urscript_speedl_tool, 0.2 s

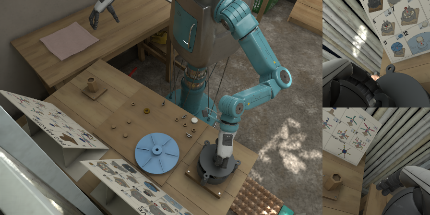R -260 662 973, 0 100 0, -88 0 -48, 96, tips 15 -12 123, 21 106 124, 4 106 125. L 227 831 360, -1 100 -2, 5 2 100, 28, tips 15 -23 125, 22 -67 126, 4 -66 125. Camera 973, 1 81 58, 100 -1 0

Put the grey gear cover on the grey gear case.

speedl(in_tool([0.000, 0.000, 0.000, 0.00, 0.00, 0.00]), a=5) # right
rq_move(0) # right
set_thumb([0.000, 0.000, 0.000]) # right
set_index([0.000, 0.000, 0.000]) # right
set_middle([0.000, 0.000, 0.000]) # right
speedl(in_tool([0.006, 0.001, 0.041, 0.00, 0.00, 0.00]), a=5) # left
rq_move(218) # left
set_thumb([0.000, 0.000, 0.000]) # left
set_index([0.000, 0.000, 0.000]) # left
set_middle([0.000, 0.000, 0.000]) # left
